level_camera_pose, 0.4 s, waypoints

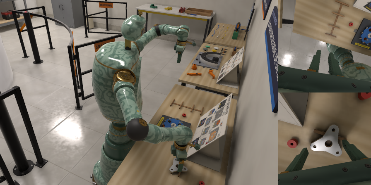R 242 926 749, 0 100 0, 7 0 -100, 94. L 313 619 1403, 0 100 0, -36 0 -93, 22. Base. Camera 968, 2 54 84, 100 -4 0
R560732437500600500507500400094 L578655601500600500464500407022 B500500500

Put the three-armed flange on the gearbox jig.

R561735438501600500507500400094 L578655601501600501464501407022 B500500501
